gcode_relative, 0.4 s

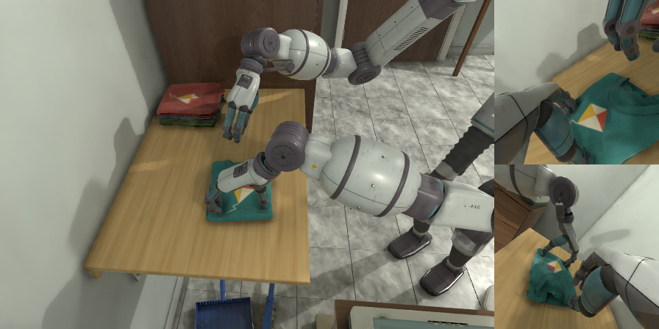R 726 -365 889, 32 7 -94, 74 61 30, 22, tips 21 37 153, 30 79 154, 6 79 155. L 816 -199 808, 1 0 -100, -87 50 -1, 96, tips 21 0 153, 30 -116 155, 6 -116 154. Base. Camera 1006 279 1491, -29 -63 -72, -87 49 -7

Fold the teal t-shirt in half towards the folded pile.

T1 G91 G1 X0.0 Y0.5 Z-0.5 A0.0 B0.0 C0.0 S22.1
T2 G91 G1 X0.0 Y0.0 Z0.0 A0.0 B0.0 C0.0 S97.4
